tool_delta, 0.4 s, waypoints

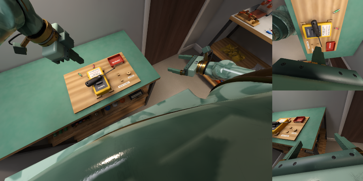R 229 417 362, -68 44 59, 65 -2 76, 110. L -237 299 273, 17 97 17, -21 -14 97, 0. Camera 536, 0 91 41, 100 0 0

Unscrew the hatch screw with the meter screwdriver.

R500500500500500500500 L503498508492505515533
